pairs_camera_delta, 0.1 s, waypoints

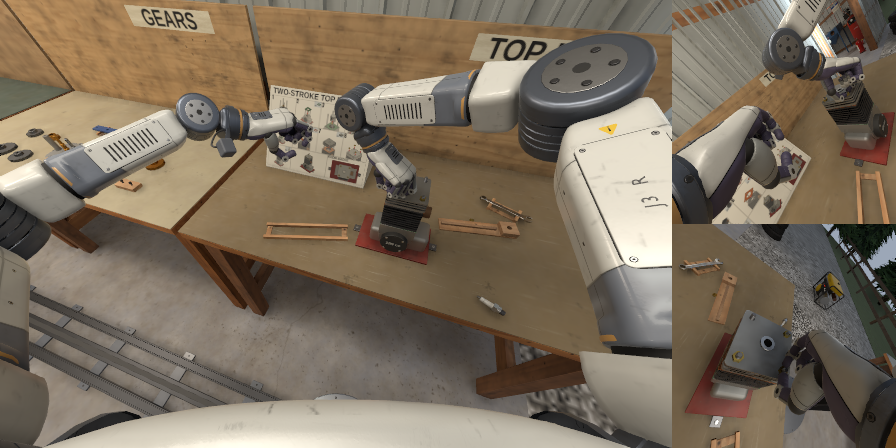R 140 -72 602, 0 64 77, 84 41 -35, 3, tips 17 34 106, 18 58 108, 6 45 63, -10 43 56, -22 42 51. L -85 -177 589, 45 38 81, -77 62 14, 10, tips 18 -29 106, 18 -65 108, 6 -44 74, -10 -40 66, -21 -39 59. Base. Head 0 50. Camera 632, 0 -64 -77

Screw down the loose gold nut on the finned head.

R: position x=-1 y=+0 z=+0 rotation rx=+0.1 ry=+1.5 rz=+1.9 grip=-3 thumb thumb_x=+0 thumb_y=+1 thumb_z=-1 index index_x=+1 index_y=-2 index_z=-1 middle middle_x=+0 middle_y=+0 middle_z=+0 ring ring_x=+1 ring_y=-1 ring_z=+0 little little_x=+0 little_y=+0 little_z=+0 | L: position x=+0 y=+0 z=-1 grip=+1 thumb thumb_x=+0 thumb_y=+0 thumb_z=+0 middle middle_x=-1 middle_y=+0 middle_z=+0 ring ring_x=+0 ring_y=+0 ring_z=+0 little little_x=+0 little_y=-1 little_z=-1 | base forward=+0 left=+0 turn_left=+0.0 | head pan=-1.0 tilt=-0.1
